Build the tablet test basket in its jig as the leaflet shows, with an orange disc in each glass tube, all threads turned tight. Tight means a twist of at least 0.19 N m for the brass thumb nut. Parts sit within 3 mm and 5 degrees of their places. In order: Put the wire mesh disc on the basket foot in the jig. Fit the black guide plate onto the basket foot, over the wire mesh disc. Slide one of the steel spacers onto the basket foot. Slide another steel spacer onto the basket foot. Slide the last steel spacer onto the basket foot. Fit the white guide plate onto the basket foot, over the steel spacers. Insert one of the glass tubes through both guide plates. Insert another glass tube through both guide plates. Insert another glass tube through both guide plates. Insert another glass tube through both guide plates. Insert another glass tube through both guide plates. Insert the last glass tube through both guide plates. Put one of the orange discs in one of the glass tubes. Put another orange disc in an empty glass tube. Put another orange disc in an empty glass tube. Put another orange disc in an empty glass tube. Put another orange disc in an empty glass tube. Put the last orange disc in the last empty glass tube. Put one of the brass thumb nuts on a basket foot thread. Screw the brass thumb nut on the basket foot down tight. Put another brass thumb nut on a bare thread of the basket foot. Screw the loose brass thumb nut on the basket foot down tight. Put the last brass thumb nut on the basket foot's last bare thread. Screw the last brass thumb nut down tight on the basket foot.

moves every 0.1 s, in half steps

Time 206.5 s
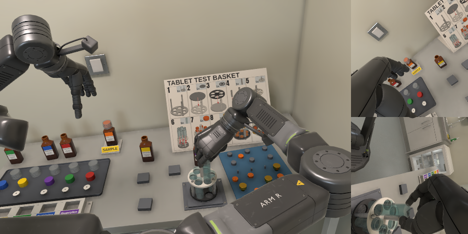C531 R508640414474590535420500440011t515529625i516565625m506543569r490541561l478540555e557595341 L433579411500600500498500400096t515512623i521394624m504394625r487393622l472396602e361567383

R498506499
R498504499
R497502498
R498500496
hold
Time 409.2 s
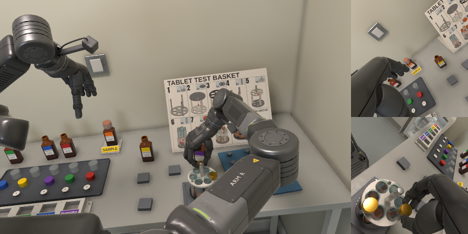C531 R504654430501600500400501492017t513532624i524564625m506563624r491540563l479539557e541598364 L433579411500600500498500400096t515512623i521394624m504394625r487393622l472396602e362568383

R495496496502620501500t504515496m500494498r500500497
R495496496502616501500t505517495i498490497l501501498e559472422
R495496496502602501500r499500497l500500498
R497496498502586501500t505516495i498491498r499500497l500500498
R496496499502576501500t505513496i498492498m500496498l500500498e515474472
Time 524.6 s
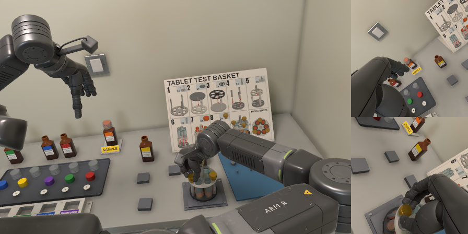C531 R496654415500600501443500582017t515530624i524563625m506562625r490540559l479540553e559597336 L433579411500600500498500400096t515512623i521394624m504394625r487393622l472396602e361567383

Rt502507498i499497499m500499499r500501498
Rt501506498l500501499
R497496498t501506499r500501499
R497496498500498500500t500503500i500499500m500499500
R497496498500494500500t501500500i501500500m500499500r500500501l500499501
R497498498500468500500t500499500i500501500m500501500r500499501
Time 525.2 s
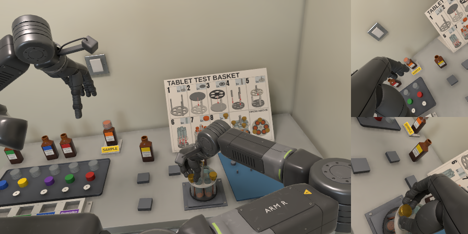C531 R496654415500600500440500580020t515529624i524564625m506563625r490541557l478541552e559597336 L433579411500600500498500400096t515512623i521394624m504394625r487393622l472396602e361567383

R497498498500440500500i500501500
R497498498500420500500m500501500
R498498499500410500500
R498498499500404500500
R498496499500402500500e462506566
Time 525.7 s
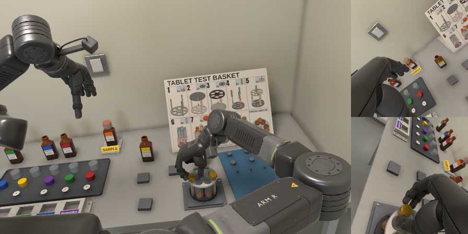C531 R496654415500600500404500527021t515528624i524565625m506564625r490541558l478540552e556600344 L433579411500600500498500400096t515512623i521394624m504394625r487393622l472396602e361567383

R497496498500422500500
R497496498502458501500
hold
hold
hold
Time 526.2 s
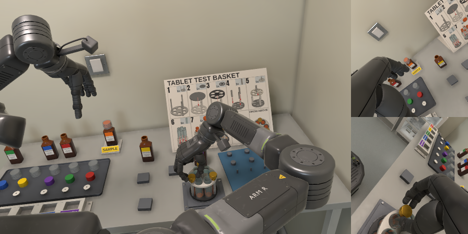C531 R496654415499600500400499491022t514528624i524565625m506564625r490541558l478540552e551600351 L433579411500600500498500400096t515512623i521394624m504394625r487393622l472396602e361566383

R498498499500502497500t501500500i500498500m500498500r500500508l501499507
R498498499500510497500t501511498i499496499m500496499
R498498499500542500500t503522493i499490497m500491496r499500504l501500503
R500498497500576500500t503525491i498489496m500490495r499500497l500500498
R498496496502592501500t503522492r500500497l501500497
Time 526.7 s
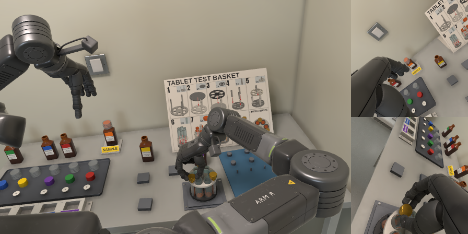C531 R496654415500600500404501527016t515531624i524563625m506563624r490540562l479539556e555600345 L433579411500600500498500400096t515512623i521394624m504394625r487393622l472396602e361566383

R497496498502592501500t502520494i498490497m499490497r500500497l501500498e528484444
R497496498500588500500t503521493i498489497m499489496r500500497l501501498
R497496498500584500500t503520493i499490497m499490496l500500498
R496498499500566500500t503517495i499492498m500492497r500501497l500500498
R497496500502534501500t502514496i499493498m500494498l500500498
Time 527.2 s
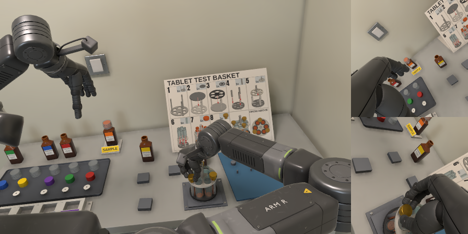C531 R496654415500600500442500581016t514531624i524563625m506562625r490541558l479540553e559597336 L433579411500600500498500400096t515512623i521394624m504394625r487393622l472396602e361566383

Rt502512496i499495498m500495498r500501498l500501498
Rt502510497m500496498r500501498
Rt502509498i499496499l500501499
Rt501506498i499497499m500497499
R498496499500498500500t500503500i500499500m500499500r500500501
R498496499498490499500t500500499i500501500m500501500l500499501
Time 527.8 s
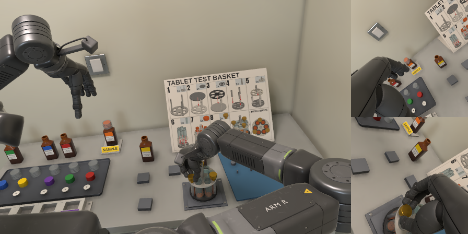C531 R496654415500600500442500582019t514529624i524563625m506563625r490542557l478541551e559597336 L433579411500600500498500400096t515512623i521394624m504394625r487393622l472396602e361566383

R498498499498466499500t500499500i500501500m500501500
R497498498500438500500t500499500i500502500m500502500
R498498499500420500500
R498498499500410500500e482506539
R497498498500406500500m500501500r500499501
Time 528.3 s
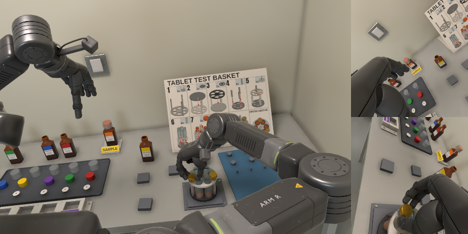C531 R496654415500600500406500534022t514528624i524565625m506565625r490542558l478540552e557598341 L433579411500600500498500400096t515512623i521394624m504394625r487393622l472396602e361566383

R497496498502404501500r500500502l501500502
R497496498502422501500t500499500r500500502l501499504
R497496498500460500500r500500502
Rr500500502l500500502
Rr500500502l500500501
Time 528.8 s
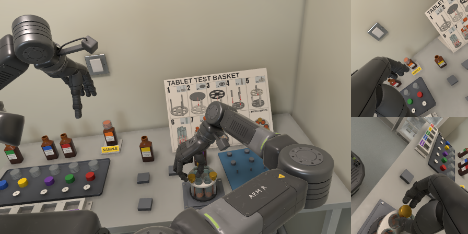C531 R496654415500600500400500491024t514527624i524565625m506566625r490541561l479539556e551600351 L433579411500600500498500400096t515512623i521394624m504394625r487393622l472396602e361566383

R500498497r500500502l500500501
hold
Rr500500502l500500502
Rt501501500m501500500r500499504l500500503
R498498499501502498500t501510498i499496499m500496499r500499502l501500502
R498498499501524498500t501502500i500499500m500498500r500499502e513492482
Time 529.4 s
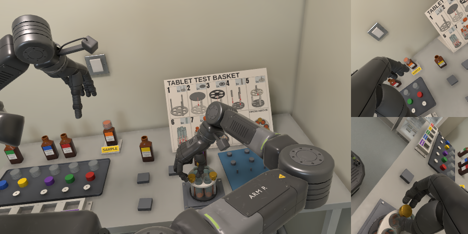C531 R496654415500600500400500492021t515529624i524565625m506565625r491540565l479539559e551600351 L433579411500600500498500400096t515512623i521394624m504394625r487393622l472396602e361566383

R498498499500560500500t501507498i499497499m500497499
R498496496502586501500t502518494i499492498m500493497r499501498l500500498
R498496496502594501500t503529489i498487496m500488495r500500497
R497496498502590501500t504527490l500500497e523482455
R497496498500584500500i498486496m499488495r500500497
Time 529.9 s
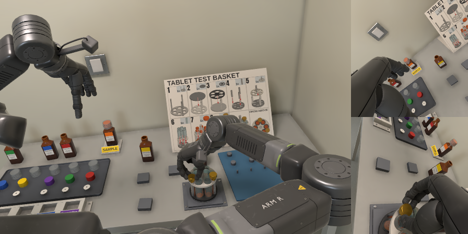C531 R496654415500600500417500556016t514532623i524563625m506563624r490540563l479539557e558597339 L433579411500600500498500400096t515512623i521394624m504394625r487393622l472396602e361567383

R494496498500576500500t505522492i498488496m499489496r500500497l501501498
R496496499500550500500t505519494i498490497m499491497l501501498
R496496499502522501500t505517494i498492497m500493497r500500497l501501498
Rt504514496i499493498m500495498l500500498
Rt503511497i499494499m500496499r500501497l500500498
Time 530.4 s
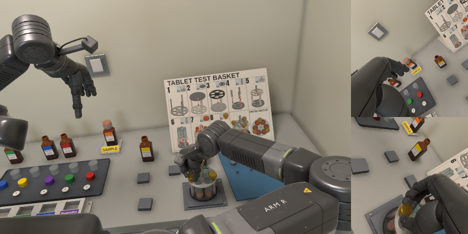C531 R496654415500600500443499582016t514532624i524564625m506562625r491540559l479540554e559596336 L433579411500600500498500400096t515512623i521394624m504394625r487393622l472396602e361567383

Rt503510497l500500498
Rt502506499i499497499m500498499r500500499l500500499
R497498498500498500500t500501500i500500499m500500499r500499501l500500501
R497498498498482499500t500500499i500501500m500501500
R498498499498454499500t500500499i500502500m500502500
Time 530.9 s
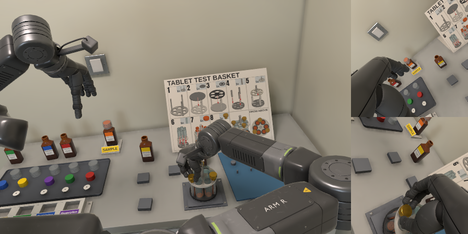C531 R496654415500600500436500577020t514529624i524564625m505563625r491540558l479540553e559596336 L433579411500600500498500400096t515512623i521394624m504394625r487393622l472396602e361567383

R498498499500432500500t501499499i500502500m500502500
R498498499502418501500
R498496499500408500500i500500499
R498498499500404500500i500499500
R497498498500406500500
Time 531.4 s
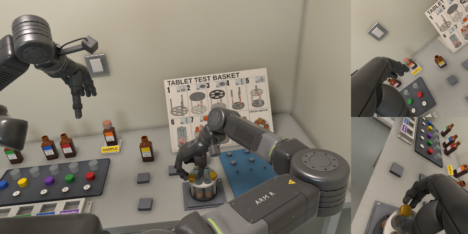C531 R496654415500600500401500512022t515528623i524565625m506565625r491540559l479540553e555599346 L433579411500600500498500400096t515512623i521394624m504394625r487393622l472396602e361567383

R497498498502436501500
hold
Rt499501500
hold
Rt499502501
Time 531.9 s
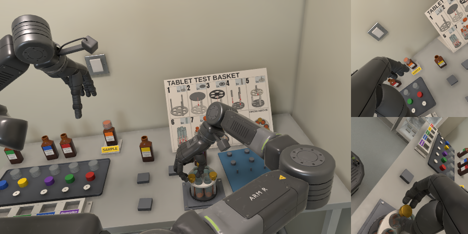C531 R496654415499600500400499492022t514528624i524565625m506565625r491540559l479540553e551600351 L433579411500600500498500400096t515512623i521394624m504394625r487393622l472396602e361567383

Rt501503501i500498500m501497500r499500508l500499506
R498498499501502498500t501499500i500501500m501501500
R498498499501520498500t502507498i499497499m500498499r500501505l500499504
R498498499500556500500t502516495i499493498m500494498r500501498l500501499
R498496496500584500500t503525491i498488496m499489495r500500497l501501497
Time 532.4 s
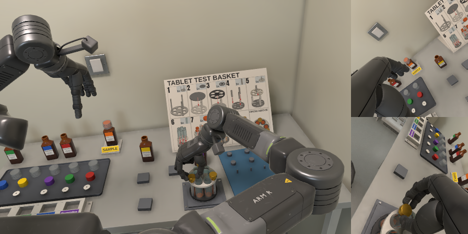C531 R496654415500600500402500518017t514531623i524564625m506563624r490540564l478540558e554600347 L433579411500600500498500400096t515512623i521394624m504394625r487393622l472396602e361567383

R498496496500594500500t504530488i498485495m499487495r500500497
R497496498500590500500t504527489m499488495r500500497l501501498
R496496499502586501500i498485495m500488495l500500498
R496496499502578501500t505524491i498486496m501489496r500500497l500500498e510484475
R496496499502554501500t504519494i498489497m501492497r500500497l500500498
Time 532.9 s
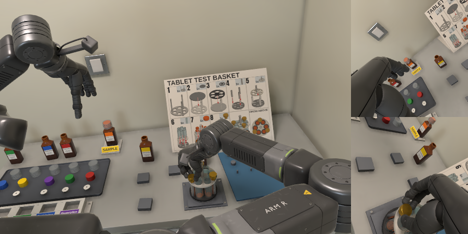C531 R496654415500600500439500579015t513532623i525563625m506562624r490540560l479540554e559597336 L433579411500600500498500400096t515512623i521394624m504394625r487393622l472396602e361567383

Rt504518494i498490497m500492497l500501498
Rt504514496i498492498m500494498r500501498l500501498
Rt504510497i498494498m500496498r500501498l500501498
Rt504507499i498496499m500498499
Rt502504499i499498499m500499499
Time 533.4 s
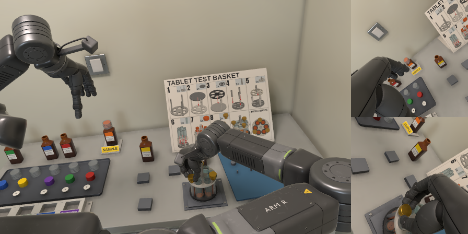C531 R496654415500600501443500582018t514530624i524563625m506562625r490541557l478542551e559597336 L433579411500600500498500400096t515512623i521394624m504394625r487393622l472396602e361567383

R497496498500498500500t500501500i501500500m500499500r500500501l500500501
R497496498498482499500t499500499i501501500m500501500
R497498498498454499500i501501500m500502500
R498498499500430500500t500499500i500502500m500502500
R498498499500414500500
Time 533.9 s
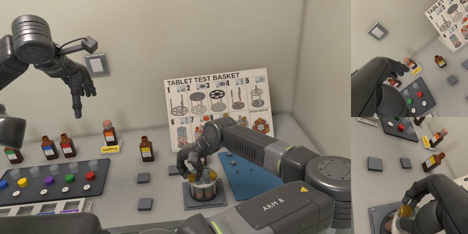C531 R496654415500600500418500557022t513528624i525565625m506564625r490541558l478542552e558597338 L432579411500600500498500400096t515512623i521394624m504394625r487393622l472396602e361567383

R498496499500406500500m500501500
R497498498500404500500r500499502l500499501
R498496499502408501500l501499502e464510560
R497498498502440501500t501500500m500501500r500500504l501498503
R497496498500476500500l501499504
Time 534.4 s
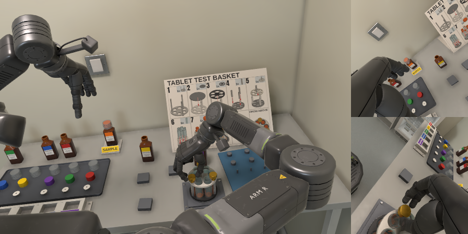C531 R495654415500600500400500492023t514527624i525566625m506566625r491540561l479540555e551600351 L432579411500600500498500400096t515512623i521394624m504394625r487393622l472396602e361566383

Ri499501500r500500503
Rt501500500
Rr500500502
R498498499t501501500i500499500m500499500r500500503l500499503
R498498499500504500500t501510498i499495499m500496499r499500502l500500502
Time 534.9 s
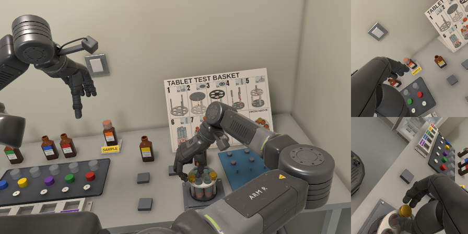C531 R496654415500600500400500492023t515528624i524566625m506565625r491540565l479539559e551600351 L433579411500600500498500400096t515512623i521394624m504394625r487393622l472396602e361566383

R498498499500524500500t500502500i500498500m500499500r499500502l500500502
R500498497500560500500t501506499i500498500m500498500
R498498496501584498500t502518495i499492498m500493498r500501498l500500498
R498498496501592498500t504529488i498486495m499488495r500500497e531480443
R497496498502592501500t504526490l501500497
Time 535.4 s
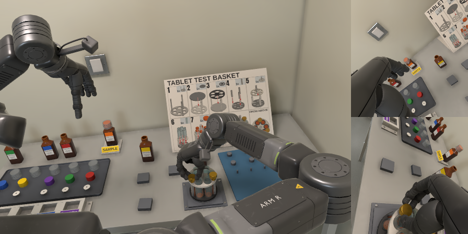C531 R496654415501600500413501549016t514532623i524563625m506563624r490540564l478539558e557598341 L433579411500600500498500400096t515512623i521394624m504394625r487393622l472396602e361566383

R497496498502588501500t504524491i498487496r500500497l501501497
R496496499502576501500t504521492i498488496m500490496r500500497
R497496500500550500500t504519494i498489497m500491497l501500498
R497496500t504516495i499491498m500492498r500501497l500500498
R497496500500504500500t504514496i499493498m500494498l500500498
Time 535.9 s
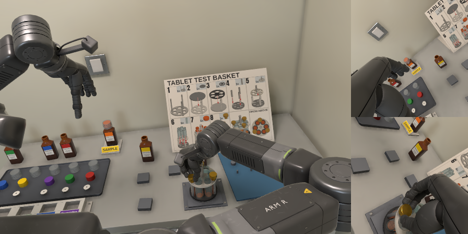C531 R496654415500600500443500582016t514531624i524563625m506562625r490541560l479540554e559596336 L433579411500600500498500400096t515512623i521394624m504394625r487393622l472396602e361566383

Rt504512496i499494498m500495498r500501497l500500498
Rt503510497i499496498m500497498r500501497l500501498
Rt503508498i499497499m500498499
Rt501504500i500498500m500499500r500500499
R497496498500498500500t500501500i500499500m500499500r500499502l500499501
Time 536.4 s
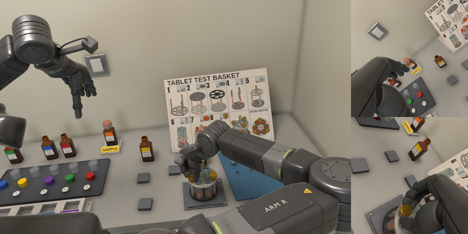C531 R496654415500600500443500582019t515530624i524564625m506563625r490542557l478541552e559596336 L433579411500600500498500400096t515512623i521394624m504394625r487393622l472396602e361566383

R497498498500480500500t500499500i500501500m500501500l500499501
R500498497500450500500
R498498499500428500500t500499500i500502500m500502500
R498498499500416500500
R498498499500410500500t500499500m500501500
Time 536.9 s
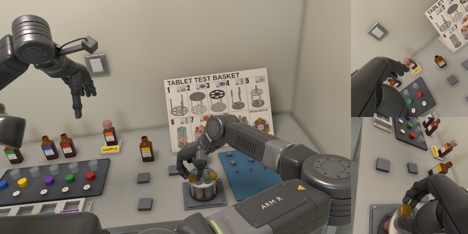C531 R496654415500600500409500542022t514528625i524566625m506565625r490541559l478540553e558598340 L433579411500600500498500400096t515512623i521394624m504394625r487393622l472396602e361566383

R497498498500406500500e469510557
R497498498500410500500r500500501l501500502
R497496498502440501500m500501500r500500502l501499504
R497498498500474500500
Rr500500502l500499504
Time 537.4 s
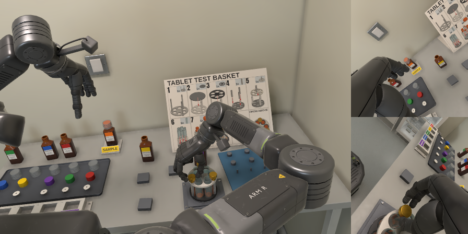C531 R496654415500600500400500491024t515527624i524566625m506566625r490541561l479539556e551600351 L432579411500600500498500400096t515512623i521394624m504394625r487393622l472396602e361566383

Rr500500502l500500502
Rr500500502
R498498499500502500500t501501500r500500504l501500502
R498498499500504500500t501510498i499496499m500496499r500500503l501500501
R498498499501524498500t500503500i500498500m500498500r500500503l500500501
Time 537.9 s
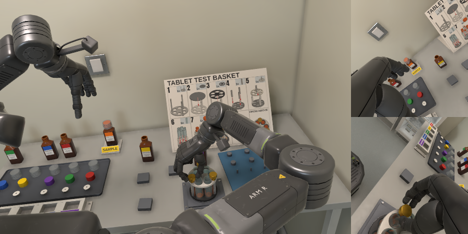C531 R496654415500600500400500494020t515530624i524564625m506564625r490540565l479539559e551600351 L433579411500600500498500400096t515512623i521394624m504394625r487393622l472396602e361566383

R500498497501560498500t501507498i499497499m500498499r500500501e528488458
R498496496500586500500t502517495i499492498m500494498r500500498l500500498
R498496496502594501500t504526490i498488496m500489495r500500497
R497496498502590501500t504523491l501501497
R497496498502584501500t504523492i498487496r500500497l501501497
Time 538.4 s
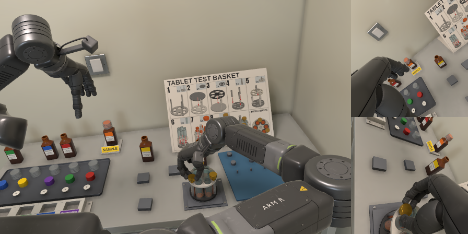C531 R496654415500600500422500562016t514532623i524564625m507563624r490540563l479540557e558597339 L433579411500600500498500400096t515512623i521394624m504394625r487393622l472396602e361567383

R494496498500576500500t504521492i498488496m499490496r500500497
R496496499500550500500t504519494i498489497m499491497l500500498e503486492
R496496499500522500500t505517494i498490497m499492497r500500497l500500498
Rt505515496i499491498m500493498l500500498
Rt504512496i499493498m500496498r500501497l500501498
